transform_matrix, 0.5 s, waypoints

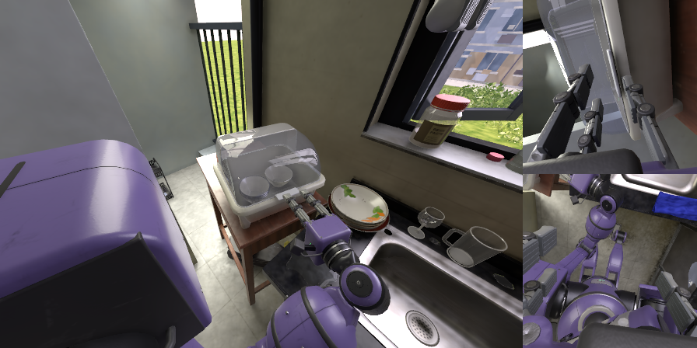R 338 16 557, 0 0 -100, 0 -100 0, 128. L 484 251 162, 39 91 -15, -6 -14 -99, 36. Camera 174 63 560, 52 57 -64, 74 -67 0
right matrix: 1.000 -0.002 0.001 0.338 -0.002 -1.000 0.003 0.016 0.001 -0.003 -1.000 0.557; gripper: 0.128
left matrix: 0.919 -0.056 0.390 0.484 -0.394 -0.139 0.908 0.251 0.003 -0.989 -0.150 0.162; gripper: 0.036

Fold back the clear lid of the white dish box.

right matrix: 1.000 -0.001 0.001 0.338 -0.001 -1.000 0.002 0.016 0.001 -0.002 -1.000 0.557
left matrix: 0.922 -0.053 0.385 0.498 -0.388 -0.136 0.911 0.284 0.004 -0.989 -0.146 0.177
